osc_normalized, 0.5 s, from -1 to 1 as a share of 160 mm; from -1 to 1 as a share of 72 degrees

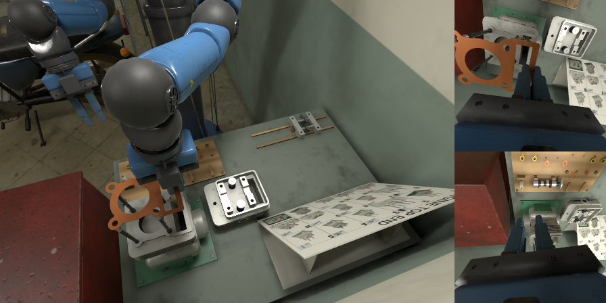R 368 -198 269, 39 16 -91, -38 92 0, 21. L 604 5 312, 1 -2 -100, -19 98 -2, 8. Base. Camera 803 72 714, -54 9 -84, 15 99 1

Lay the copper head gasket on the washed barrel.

[0.000, 0.000, 0.000, 0.000, 0.000, 0.000, 0.56, 0.039, -0.003, 0.004, 0.010, 0.007, -0.020, 1.00, 0.000, 0.000, 0.000]
